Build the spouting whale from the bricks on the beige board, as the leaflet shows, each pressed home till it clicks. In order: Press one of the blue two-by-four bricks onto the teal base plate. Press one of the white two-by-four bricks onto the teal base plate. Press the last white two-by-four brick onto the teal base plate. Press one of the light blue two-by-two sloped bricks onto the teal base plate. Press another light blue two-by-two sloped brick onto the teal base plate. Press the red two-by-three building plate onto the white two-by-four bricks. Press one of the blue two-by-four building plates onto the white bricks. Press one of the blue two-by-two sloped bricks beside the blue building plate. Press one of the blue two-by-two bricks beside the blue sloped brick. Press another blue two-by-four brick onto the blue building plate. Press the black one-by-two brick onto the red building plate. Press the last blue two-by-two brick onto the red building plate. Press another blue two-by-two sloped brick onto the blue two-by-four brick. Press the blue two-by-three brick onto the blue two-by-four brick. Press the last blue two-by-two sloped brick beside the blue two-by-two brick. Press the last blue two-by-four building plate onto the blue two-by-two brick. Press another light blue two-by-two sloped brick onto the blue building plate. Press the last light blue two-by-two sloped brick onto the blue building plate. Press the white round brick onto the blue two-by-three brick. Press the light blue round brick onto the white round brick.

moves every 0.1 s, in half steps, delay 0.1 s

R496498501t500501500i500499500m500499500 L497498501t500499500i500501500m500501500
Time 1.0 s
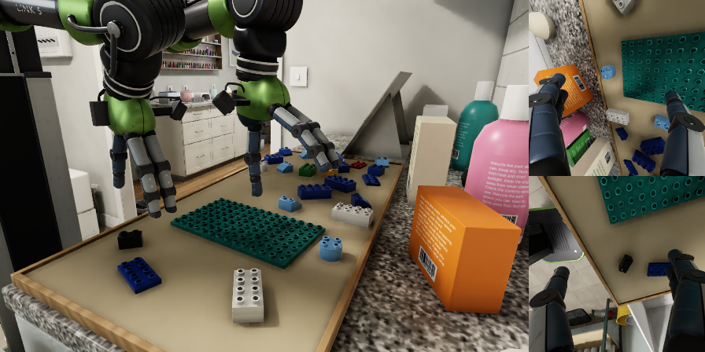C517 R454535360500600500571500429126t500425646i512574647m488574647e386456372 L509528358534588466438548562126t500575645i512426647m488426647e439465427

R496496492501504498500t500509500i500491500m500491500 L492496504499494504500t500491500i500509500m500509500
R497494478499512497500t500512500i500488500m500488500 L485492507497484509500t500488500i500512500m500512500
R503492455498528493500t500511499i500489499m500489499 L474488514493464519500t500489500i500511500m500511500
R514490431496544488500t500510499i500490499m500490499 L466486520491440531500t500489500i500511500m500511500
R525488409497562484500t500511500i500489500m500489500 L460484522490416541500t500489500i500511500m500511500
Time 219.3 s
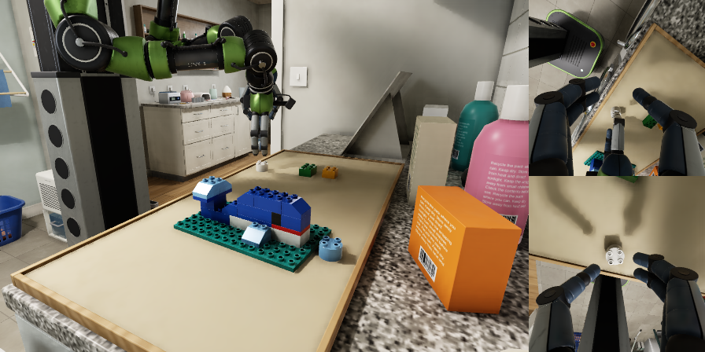C517 R499539451499600495490495401043t500469645i512529647m488530646e413479423 L499521486500600500600500495043t500530645i512471646m488470647e412475539

R498544499
R496542499
R496534499t500503500i500496500m500496500
R497522501t500511500i500489500m500488500
R497512501t500511500i500489500
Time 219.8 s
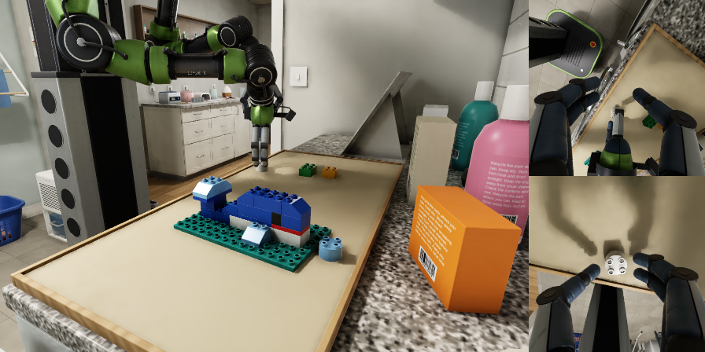C517 R499547451499600496490496401040t500471645i512527647m488528646e413479423 L499521486500600500600500495043t500530645i512471646m488470647e412475539

Rt500505499i500496499m500496499
Rt500499500i500499500m500499500
Rt500508498i500493498m500493498
Rt500517494i500486496m500486496
Rt500523490i500482493m500482493
Rm500483494
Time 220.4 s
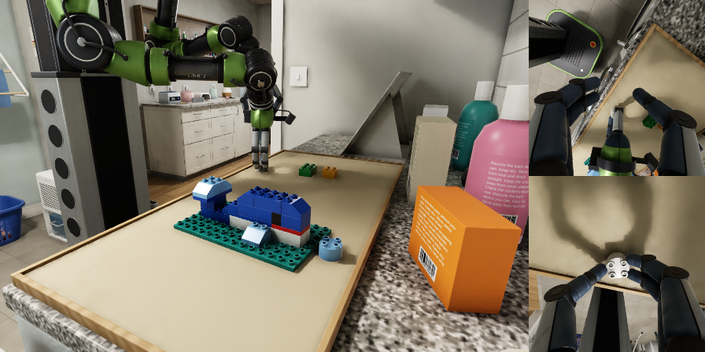C517 R499548451500600496490496401023t500479644i512520646m488519646e413479423 L499521486500600500600500495043t500530645i512471646m488470647e412475539

Rt500521492i500482494
R498496499t500520492i500482493
R498482499
R498464495
R498446474500504500500
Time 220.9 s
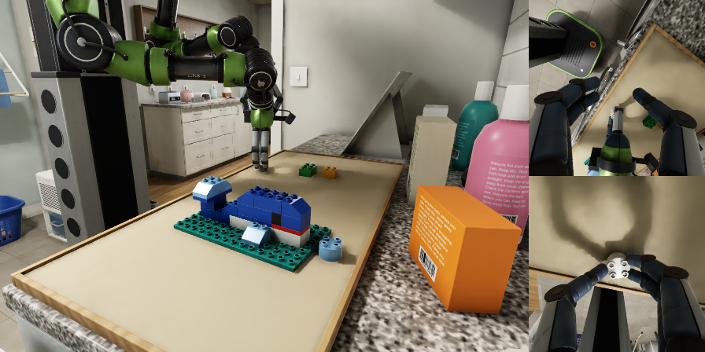C517 R499547451500600496490496401022t500480644i512520646m488519646e413479423 L499521486500600500600500495043t500530645i512471646m488470647e412475539

R500438445500510500500
R503440406499518502500
R506446373497524501500
R508454350497526501500
R507460339497528501500
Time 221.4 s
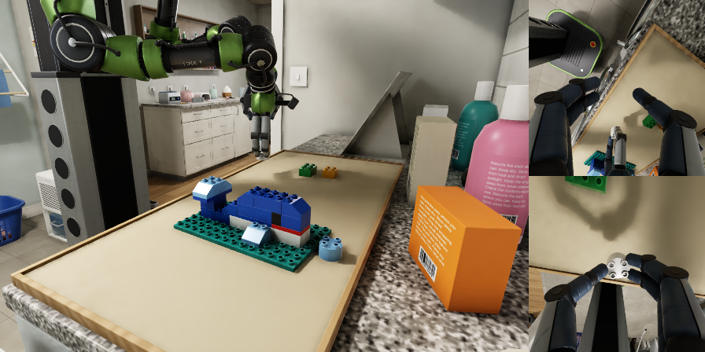C517 R500536436499600496480496402022t500480644i512520646m488519646e411480419 L498521486500600500600500495043t500530645i512471646m488470647e412475539

R507464335497526501500
R507466335496526501500
R508468333495524502500
R508468333495522502500
R508470333495522502500
